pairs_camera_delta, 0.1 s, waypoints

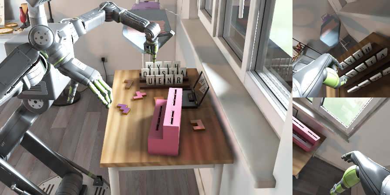R -168 8 925, 2 88 48, 100 3 -9, 96, tips 15 -12 123, 21 106 124, 4 106 125, -13 107 122, -28 104 102. L 43 -217 1758, 1 88 48, 4 48 -88, 10, tips 15 -29 125, 15 -65 125, 6 -44 74, -10 -40 66, -21 -39 60. Base. Camera 812, -2 -88 -48

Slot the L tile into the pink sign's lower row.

R: position x=+0 y=+0 z=+0 | L: position x=+4 y=+9 z=+14 rotation rx=+0.1 ry=+0.1 rz=-0.3 grip=+1 thumb thumb_x=+0 thumb_y=+0 thumb_z=+0 index index_x=-1 index_y=-1 index_z=+0 middle middle_x=+0 middle_y=+0 middle_z=+0 ring ring_x=+0 ring_y=+0 ring_z=+0 little little_x=+0 little_y=+0 little_z=+0 | base forward=+0 left=+0 turn_left=+0.0
